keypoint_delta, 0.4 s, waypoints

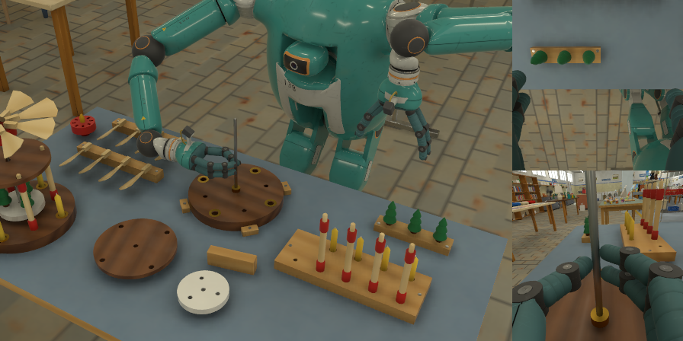R -59 841 1170, 92 1 -40, -40 1 -92, 6, tips 0 -13 146, 12 10 147, -12 10 147. L 293 688 1049, 0 100 0, -85 0 53, 126, tips 0 75 145, 12 -74 147, -12 -74 147. Base. Camera 1709, 0 59 81, 100 0 0

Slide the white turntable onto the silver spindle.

R500500500508499518492500482t500490500i500511500m500511500 B500500500
